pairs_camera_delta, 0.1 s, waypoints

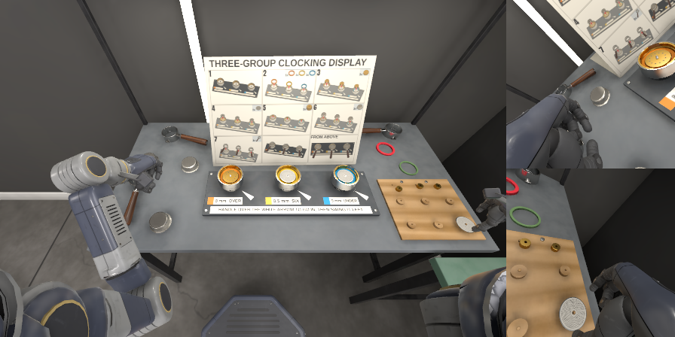R 677 149 642, 0 60 80, 64 -62 46, 42, tips 15 7 124, 15 86 126, 6 43 74, -10 40 66, -21 39 59. L -293 44 641, 0 60 80, -19 79 -58, 4, tips 18 -33 106, 18 -61 108, 7 -43 74, -10 -40 66, -21 -39 60. Base. Head 0 53. Camera 660, 0 -60 -80

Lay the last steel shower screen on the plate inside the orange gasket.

R: position x=-1 y=+5 z=+6 rotation rx=-0.4 ry=+0.3 rz=+0.4 grip=+1 thumb thumb_x=+0 thumb_y=+0 thumb_z=+0 index index_x=+0 index_y=+0 index_z=+0 middle middle_x=+0 middle_y=+0 middle_z=+0 ring ring_x=+0 ring_y=+0 ring_z=+0 little little_x=+0 little_y=+0 little_z=-1 | L: position x=+0 y=+0 z=+0 rotation rx=+0.3 ry=+0.4 rz=+0.4 grip=+1 thumb thumb_x=+0 thumb_y=+0 thumb_z=+0 index index_x=+1 index_y=+1 index_z=+0 middle middle_x=+0 middle_y=-1 middle_z=+0 ring ring_x=+0 ring_y=+0 ring_z=+0 little little_x=+0 little_y=+0 little_z=+0 | head pan=-0.2 tilt=+0.0
